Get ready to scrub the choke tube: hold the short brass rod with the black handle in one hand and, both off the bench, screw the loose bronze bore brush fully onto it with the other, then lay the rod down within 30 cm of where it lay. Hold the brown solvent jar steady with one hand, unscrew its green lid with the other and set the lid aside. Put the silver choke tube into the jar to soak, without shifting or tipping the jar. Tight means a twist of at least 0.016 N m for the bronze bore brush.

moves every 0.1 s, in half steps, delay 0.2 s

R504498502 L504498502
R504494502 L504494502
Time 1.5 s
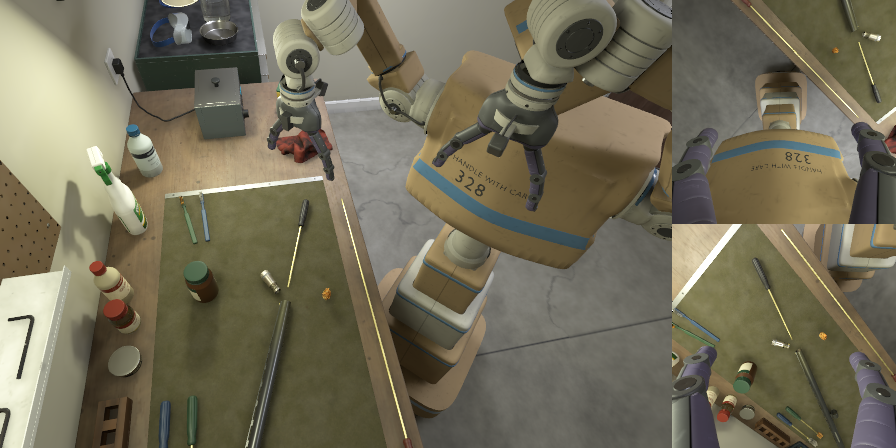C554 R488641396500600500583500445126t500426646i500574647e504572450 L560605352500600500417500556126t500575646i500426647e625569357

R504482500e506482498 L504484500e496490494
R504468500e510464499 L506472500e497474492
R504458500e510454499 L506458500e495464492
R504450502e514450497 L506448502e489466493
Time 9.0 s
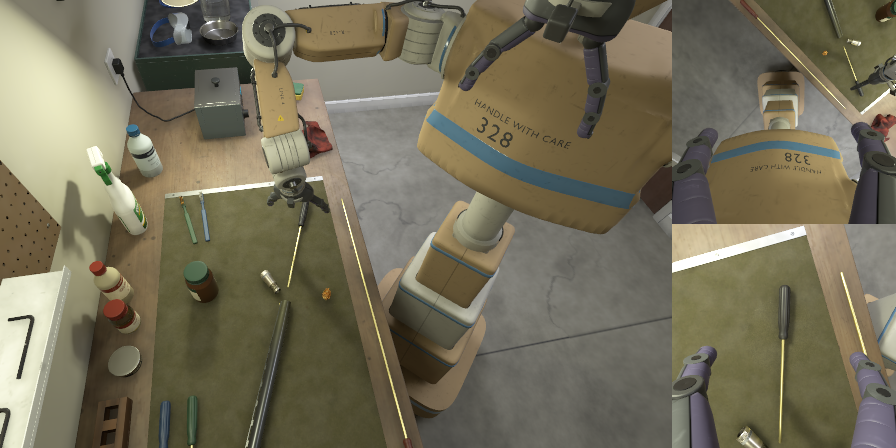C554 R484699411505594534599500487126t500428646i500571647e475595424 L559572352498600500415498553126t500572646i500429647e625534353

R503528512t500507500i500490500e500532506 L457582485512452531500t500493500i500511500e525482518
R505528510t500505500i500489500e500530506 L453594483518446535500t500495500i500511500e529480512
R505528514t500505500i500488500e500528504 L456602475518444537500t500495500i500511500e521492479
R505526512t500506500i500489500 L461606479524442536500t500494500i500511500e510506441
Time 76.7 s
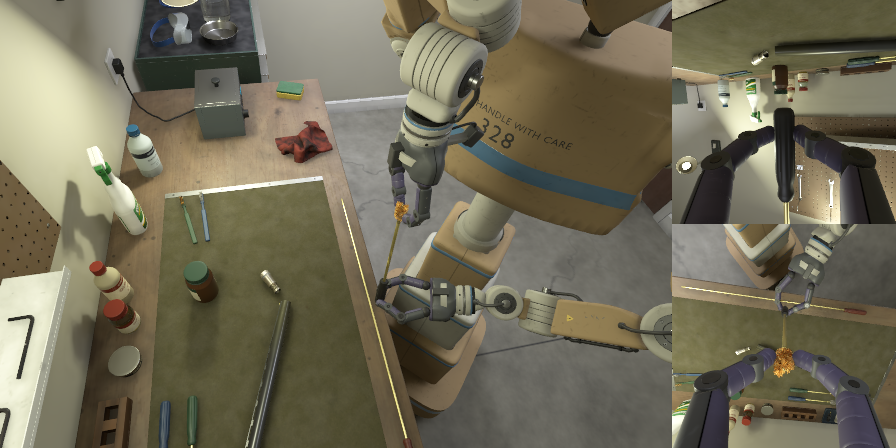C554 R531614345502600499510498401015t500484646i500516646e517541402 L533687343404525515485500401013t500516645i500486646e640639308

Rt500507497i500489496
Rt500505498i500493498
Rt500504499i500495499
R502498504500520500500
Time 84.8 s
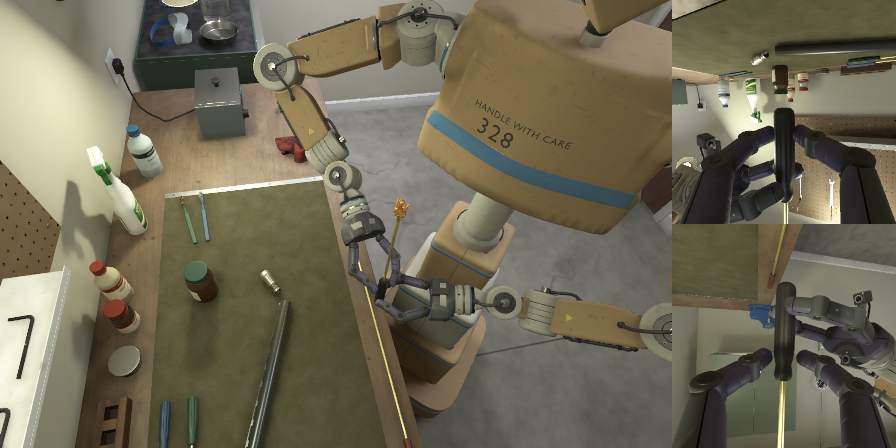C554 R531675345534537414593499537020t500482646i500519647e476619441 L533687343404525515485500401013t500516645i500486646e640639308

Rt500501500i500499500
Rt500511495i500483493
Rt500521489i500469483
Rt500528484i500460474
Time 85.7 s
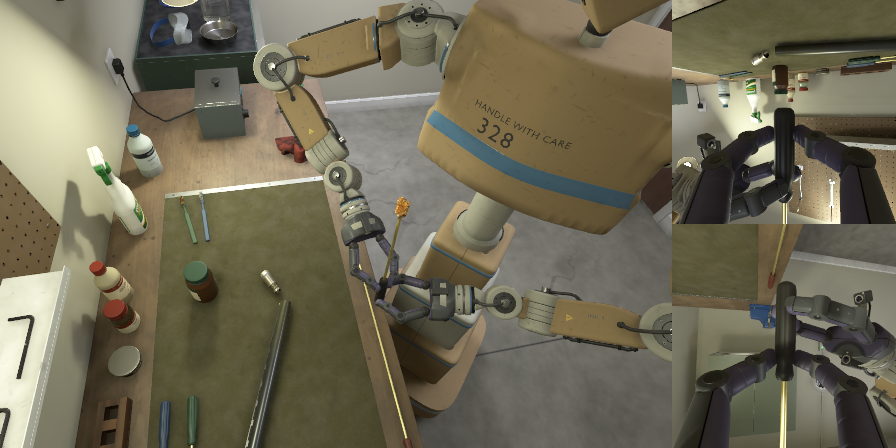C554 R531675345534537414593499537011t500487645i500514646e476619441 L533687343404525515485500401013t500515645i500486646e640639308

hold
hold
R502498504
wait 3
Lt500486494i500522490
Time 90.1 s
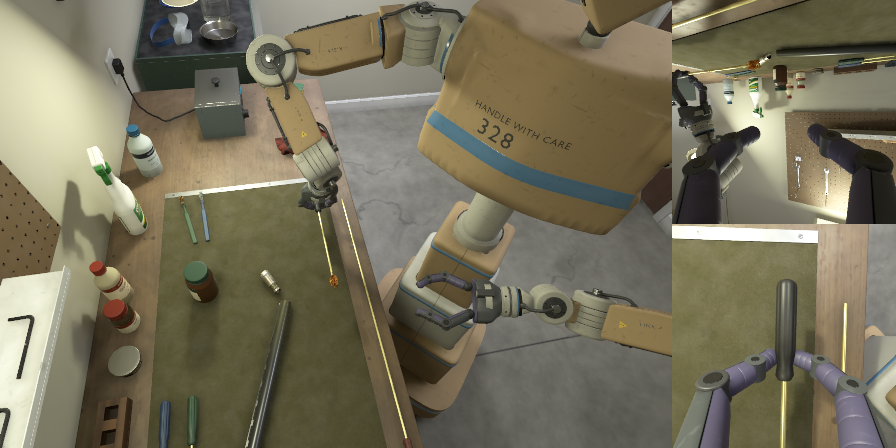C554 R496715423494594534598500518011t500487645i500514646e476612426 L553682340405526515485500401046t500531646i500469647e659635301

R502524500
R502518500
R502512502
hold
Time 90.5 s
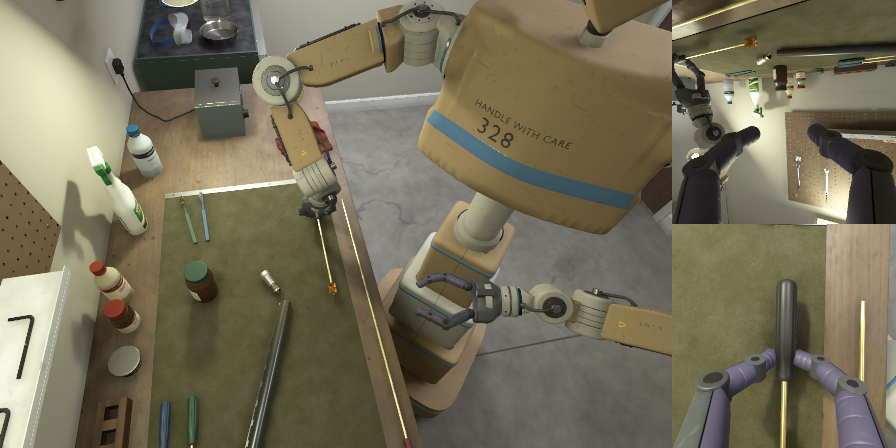C554 R496723423493594534598500518011t500487645i500514646e477617425 L553682340405526515485500401046t500531646i500469647e658635301

hold
hold
hold
hold
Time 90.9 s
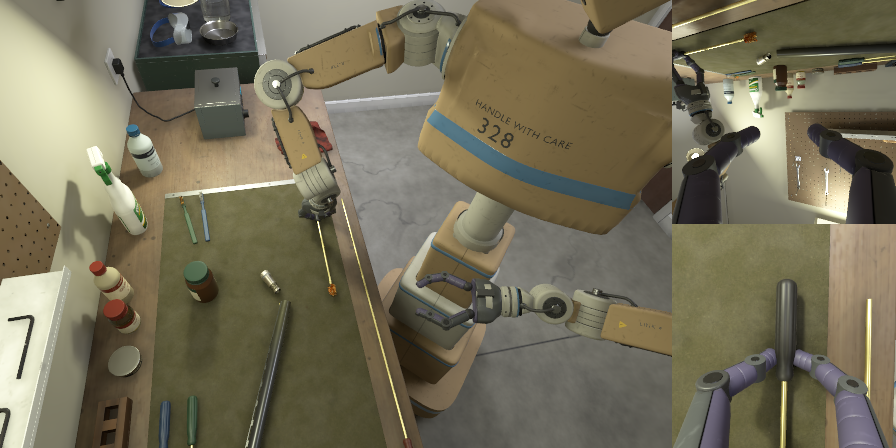C554 R496725423493594533598501518011t500487645i500514646e478618425 L553682340404526515485500401046t500531646i500469647e658635301

R502496498
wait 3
R504496502t500514494i500478490
Rt500501500i500499500
Rt500498500i500502500
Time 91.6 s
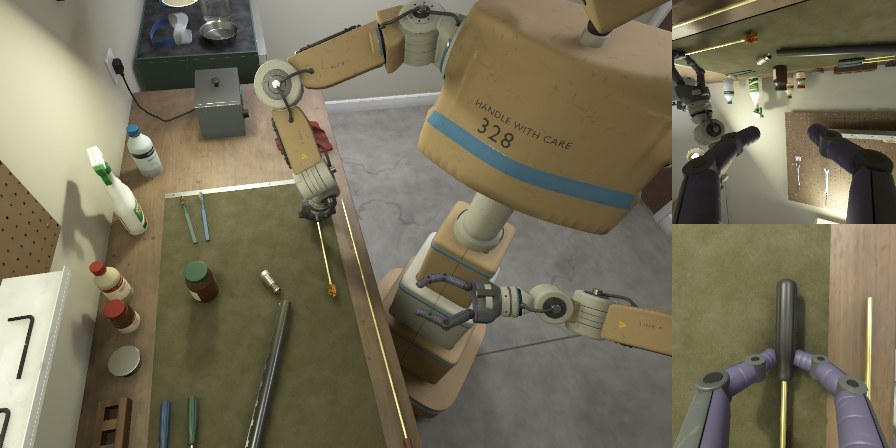C554 R496725423493594533598501518011t500487645i500514646e478618425 L553682340404526515485500401046t500531646i500469647e658635301

Rt500496500i500504500
Rt500489500i500509500
Rt500475500i500523500
R502496500t500468500i500531500
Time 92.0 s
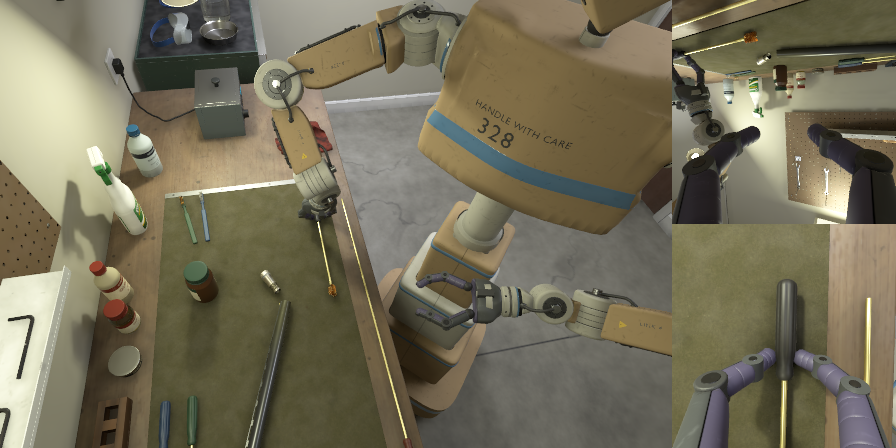C554 R496725423493594533598501518019t500483646i500518646e478618425 L553682340404526515485500401046t500531646i500469647e658635301

Ri500525500
hold
Rt500496500
hold
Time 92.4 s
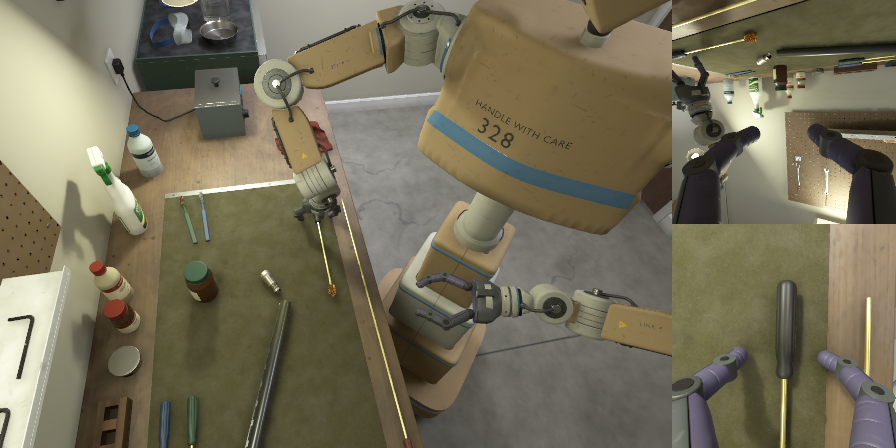C554 R496725423493594533598501518080t500451646i500547647e478618425 L553682340404526515485500401046t500531646i500469647e658635301

hold
Ri500501500
R502496502
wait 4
R502490500
R502478502
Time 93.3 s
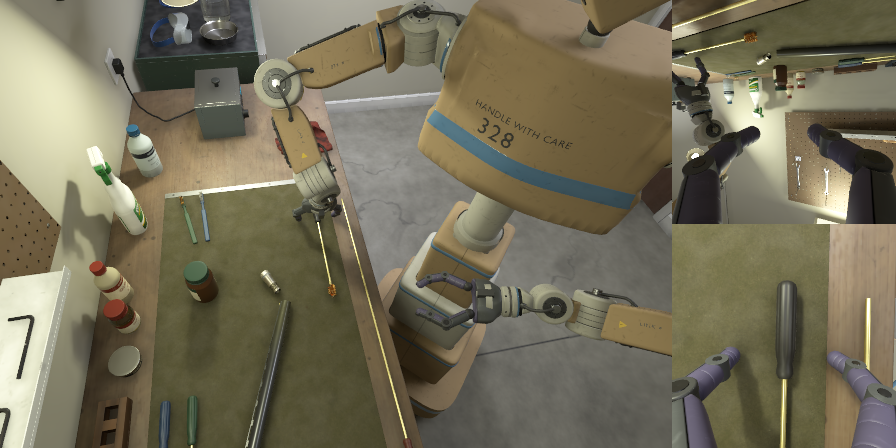C554 R496724423493594533598501518085t500449646i500551647e477618425 L553682340404526515485500401046t500531646i500469647e658635301

R502460500
R500440498
R485436489492504507500
R464448474475512518500
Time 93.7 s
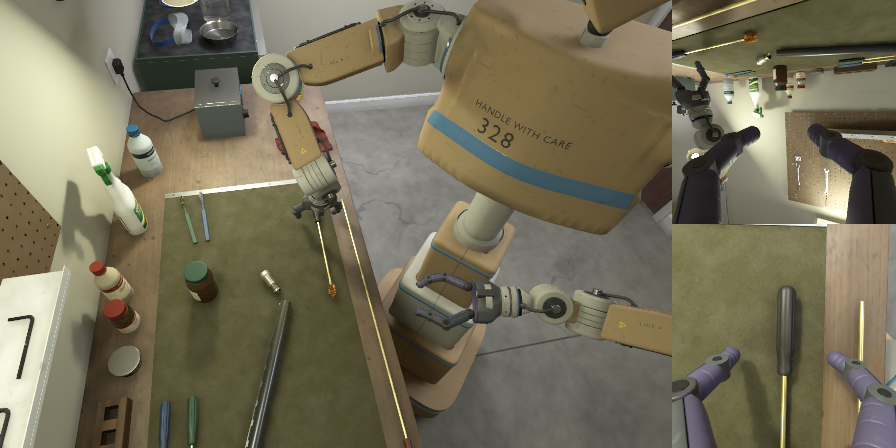C554 R496718423493594533598501518085t500449646i500551647e476613427 L553682340404526515485500401046t500531646i500469647e658635301

R445464460458520527500
R430480448446526532500
R420488439438528532500
R418490437434528528500
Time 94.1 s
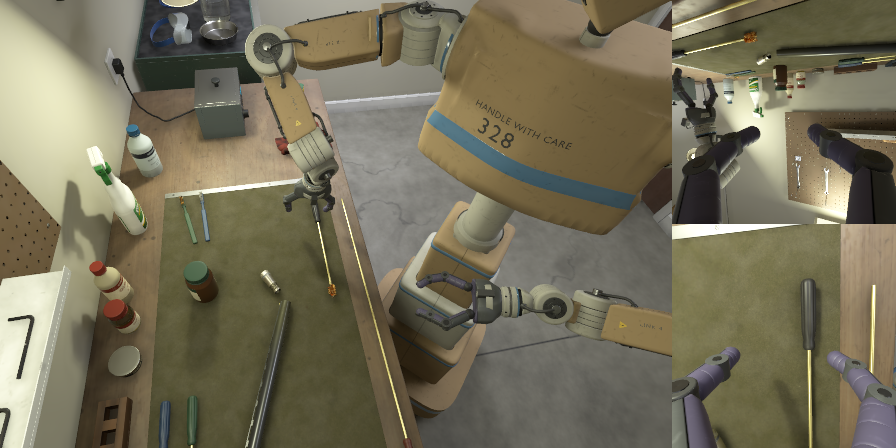C554 R486709415482598512598518505085t500449646i500551647e473606442 L553682340404526515485500401046t500531646i500469647e659635301

R416490437429526525500
R414490442429524521500e526516588
R412488444429522517500e521530551
R406488442423520513500e511538509
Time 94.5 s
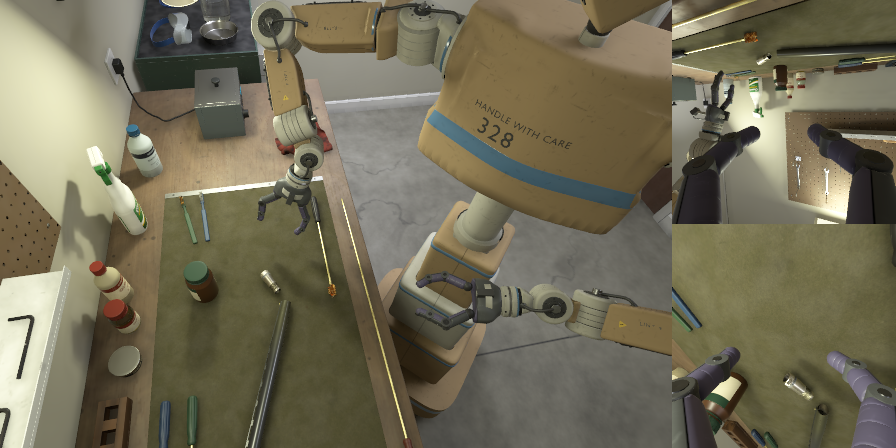C554 R467708400462588472591530472085t500449646i500551647e477608462 L553682340405526515485500401046t500531646i500469647e659635301

R410488440423516511500e505552478
R420488445428512509500
R439492456440506504500
R462492468458502503500
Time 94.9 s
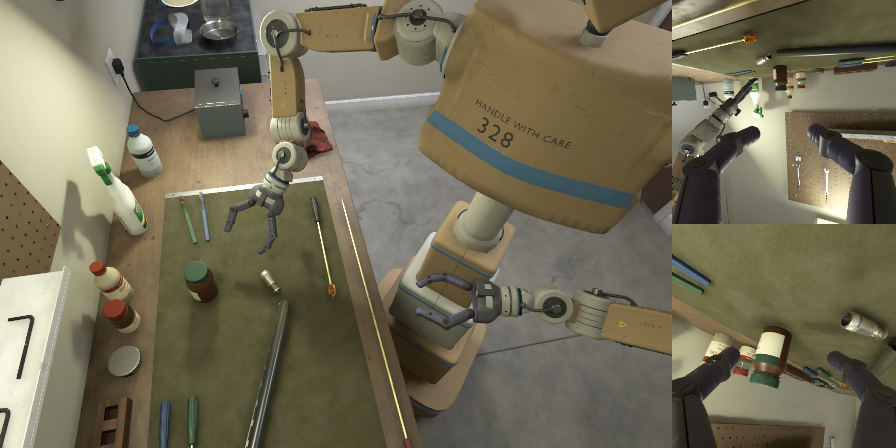C554 R447705387450560438583514446085t500449646i500551647e479618460 L553682340405526515485500401046t500531646i500469647e659635301

R483494481476500502500
R497496492490500503500
hold
hold
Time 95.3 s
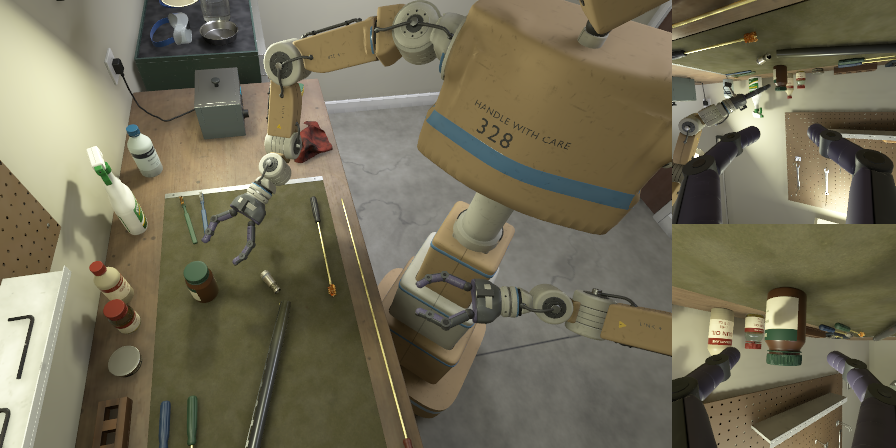C554 R439704380448542425582500443085t500449646i500551647e480625456 L553682340405526515485500401046t500531646i500469647e659635301

R504498500500500500500
hold
R500500498
R495504488
R486510477
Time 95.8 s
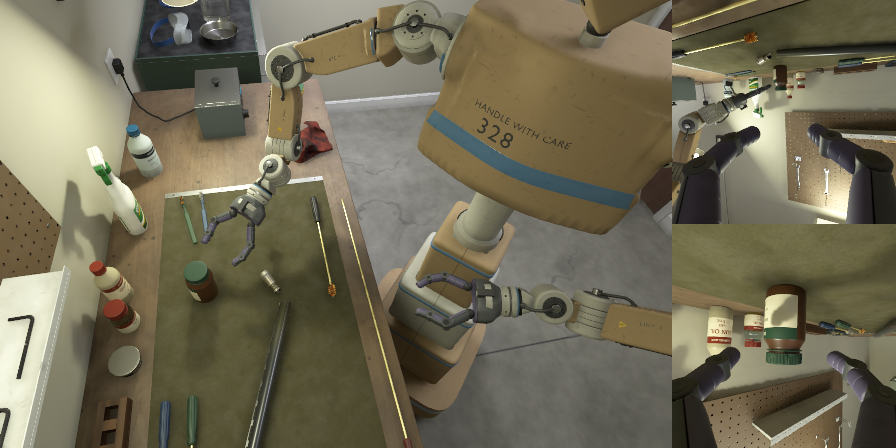C554 R439704380447541425582500442085t500449646i500551647e481626455 L553682340404526515485500401046t500531646i500469647e659635301

R478516463
R475520458500500500500
R480516463
R482512471
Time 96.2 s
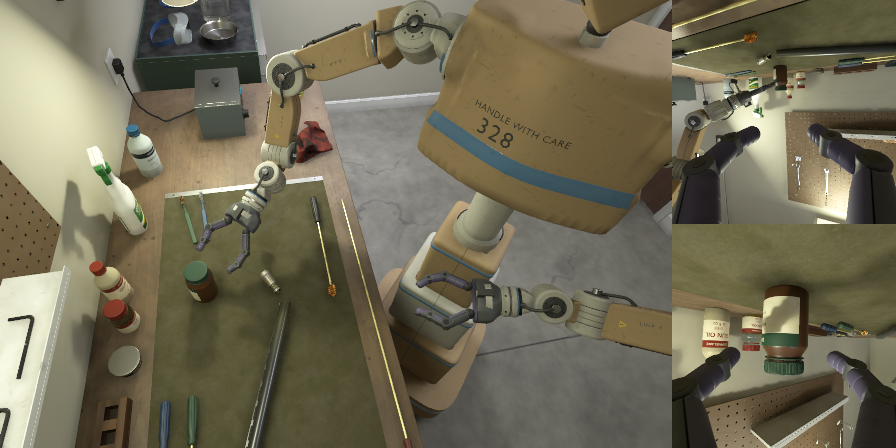C554 R434708374448541425582500443085t500449646i500551647e482631449 L553682340405526515485500401046t500531646i500469647e659635301

R482512473
R484510473
R488506477
R493504486500500500500
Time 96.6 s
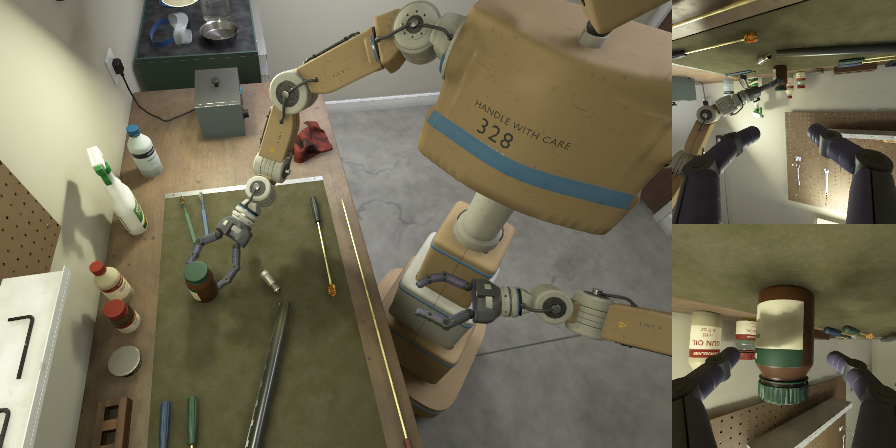C554 R430712367448541425582500443085t500449646i500551647e484636442 L553682340405526515485500401046t500531646i500469647e659635301

R498500494
hold
hold
hold
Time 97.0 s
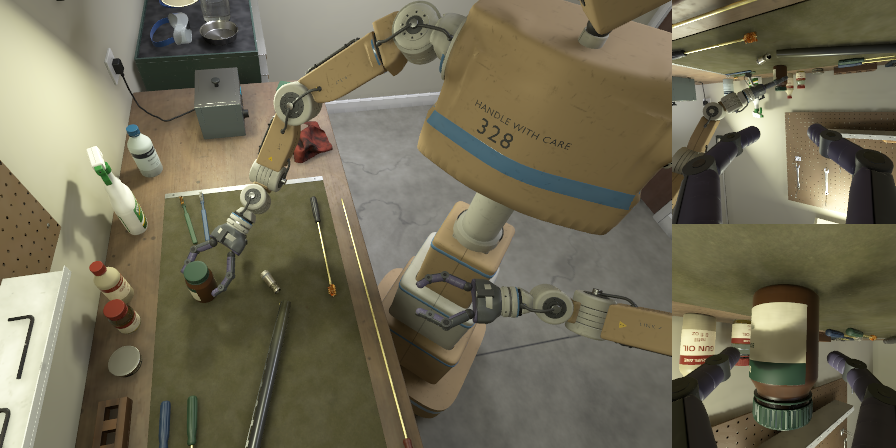C554 R428713364448541425582500443085t500449646i500551647e486638439 L553682340405526515485500401046t500531646i500469647e659635301

hold
Rt500505500i500496500
hold
Ri500496500
Rt500502500i500495500
hold
Rt500497500i500495500
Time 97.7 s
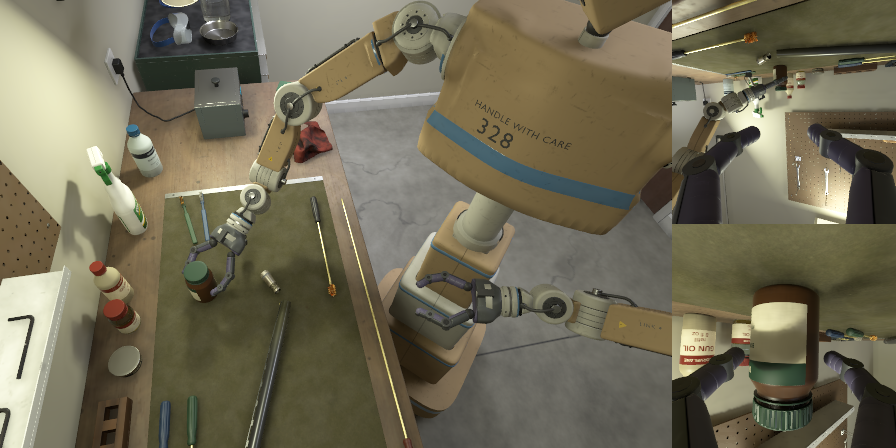C554 R428713364448541425582500443076t500454646i500546647e486638439 L553682340404526515485500401046t500531646i500469647e659635301

Ri500495500
Ri500495500
Ri500495500
Ri500495500
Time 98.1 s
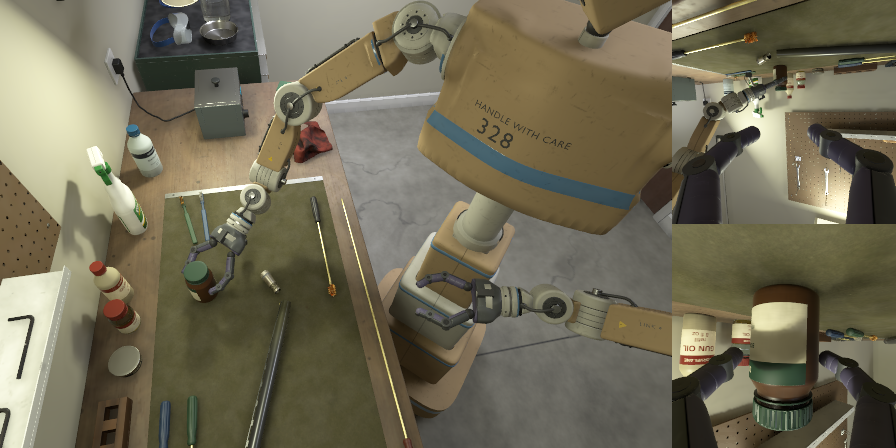C554 R428713364448541425582500443073t500451646i500541647e486638439 L553682340404526515485500401046t500531646i500469647e659635301

Ri500495500
Rt500503500i500497499
Rt500513500i500484497
Rt500525497i500469491
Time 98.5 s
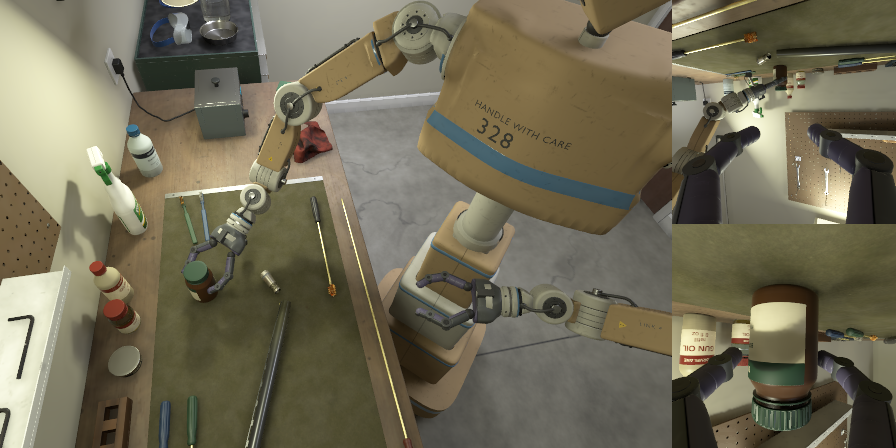C554 R428713364448541425582500443069t500451646i500537647e486638439 L553682340404526515485500401046t500531646i500469647e659635301

Rt500532493i500458483
Ri500461484
R504490502t500534491i500456481 L506496502496500500500
R506478506t500533491 L508494499490502499500
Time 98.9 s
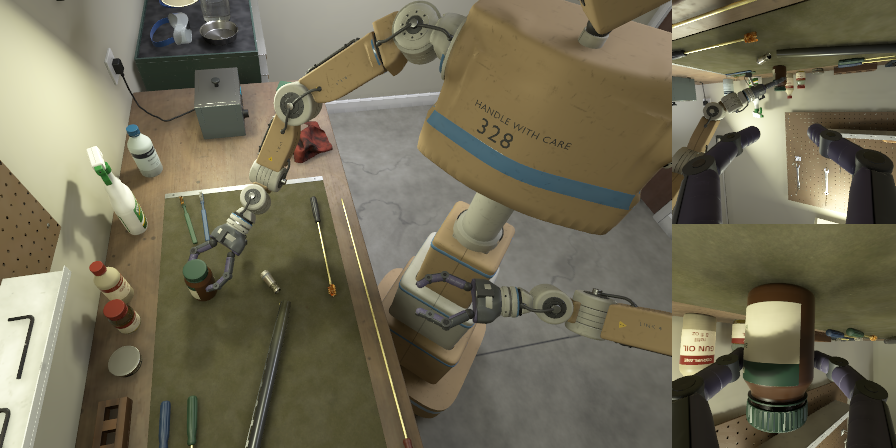C554 R428713364448541425582500443055t500459646i500531646e486638439 L553682340405526515485500401046t500531646i500469647e659635301

R506464506 L508490499480506495500
R508452505e475456520 L512488499467510492500
R514448507e475452522 L514486499459514489500
R526446502500496500500 L516482499451518487500e501458480
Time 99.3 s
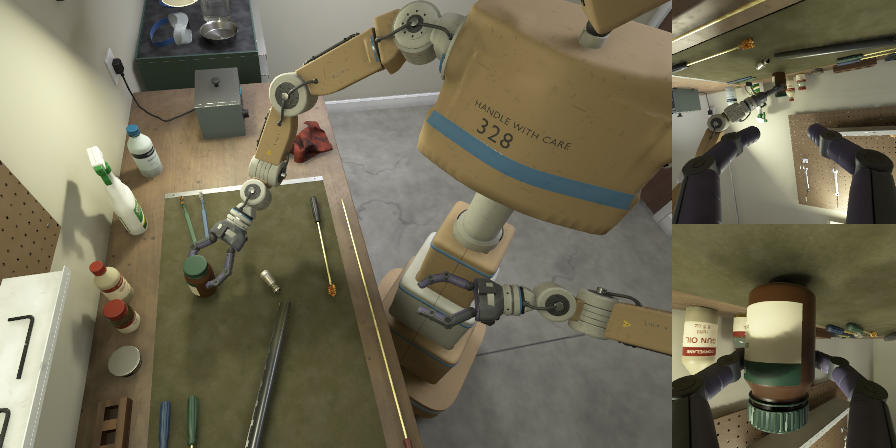C554 R429707365448541425582500443055t500460645i500532646e482632443 L555681340406531514481486403046t500531646i500469647e659632299

R541458487500492500500 L518482499447522485500e499456480
R560470472498486500500 L518480497445526486500e486442477
R576482461498480500500 L518480497447528485500e476432477
R581488459500478500500 L516480499449528485500e471426480
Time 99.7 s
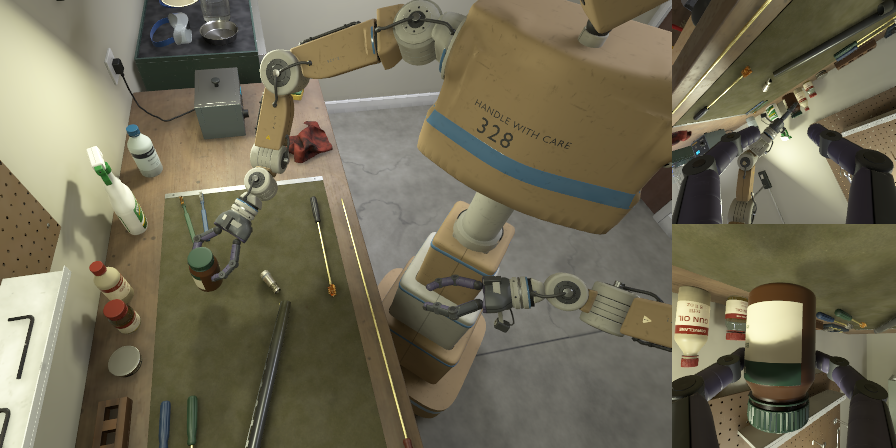C554 R437699362452541422585500447055t500461645i500532646e478624447 L558678339412546514463453420046t500531646i500469647e658621294

R585490456500478500500 L516482499451530485500e463424486
R585490456500478500500 L518482499451532483500
R585490456500478500500 L518480497451536483500e462420496
R585490456498478500500 L518482497453538483500e466430502
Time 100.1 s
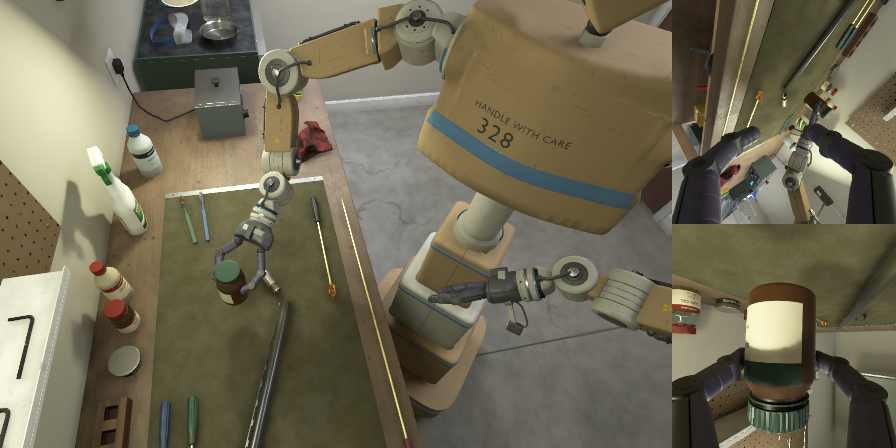C554 R455698352465541416592500462055t500461645i500532646e478624445 L561674339421560512442433454046t500531646i500469647e651606291

R587490454498478500500 L518482499455538483500
R587488456500478500500 L516480499457540483500
R588490460500478500500 L516482499459542483500
R586490464500480500500 L516482499463544482500
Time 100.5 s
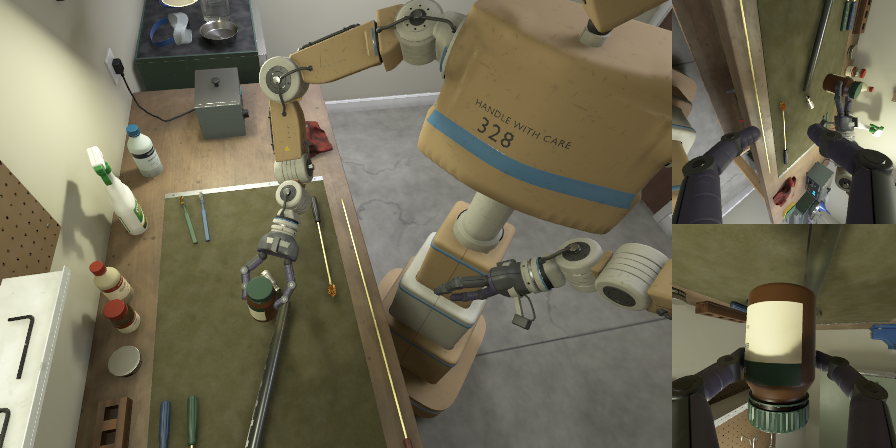C554 R474696342479541411597500477055t500461645i500532646e479625440 L565671338433573510426433498046t500531646i500469647e643590292

R592490468500478500500e504506466 L516482499463546480500
R590490474500478500500e504504466 L514484495465546482500
R591490480500478500500 L510484495467548482500
R595490484500478500500 L506486494469550482500
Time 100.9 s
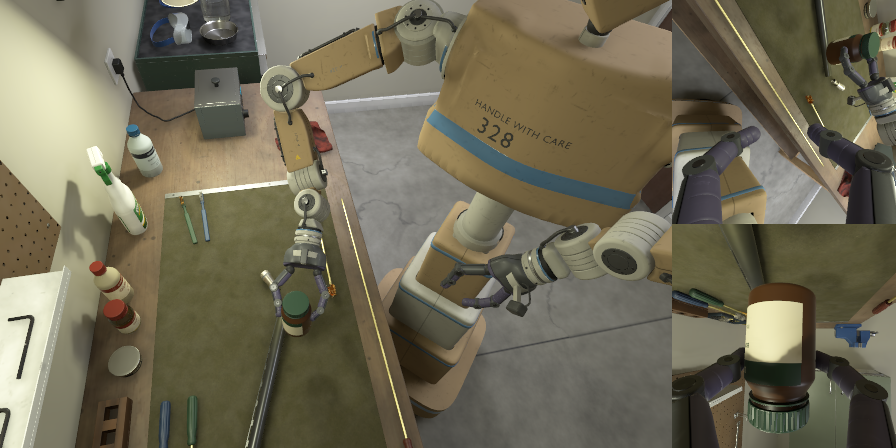C554 R493695335494541409600500493055t500461645i500532646e480627434 L568668337446584509425448541046t500531646i500469647e636575298

R595490488500480500500 L503488492471550482500
R596492492500480500500 L501488490473552480500
R598492492500478500500e510508467 L499488490475552480500e468466536
R596490494500478500500e512508463 L495490488477552481500e466472536
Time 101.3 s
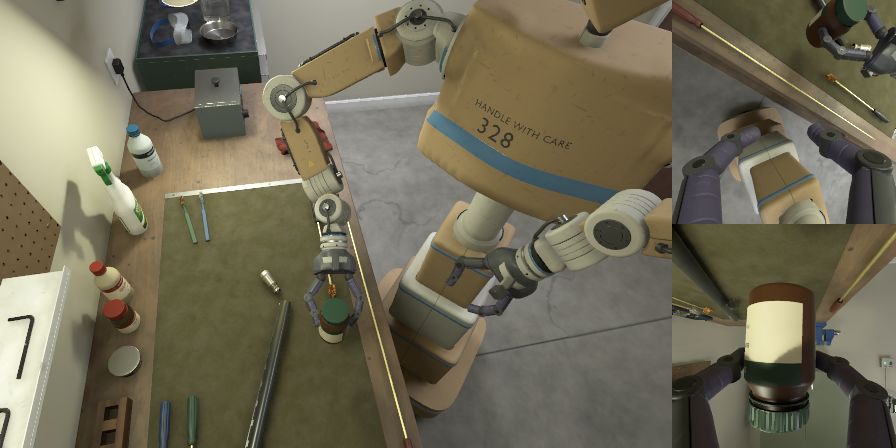C554 R514694332508541409600500508055t500461645i500532646e482629429 L568666335462592506443471577046t500531646i500469647e630566304

R596490494500478500500e514510463 L493494486481554481500e466480536
R596492494500478500500e516510463 L491496485483556479500
R598490492500478500500e519512461 L489494485485556479500
R598490492500478500500e521510459 L489494483487558481500
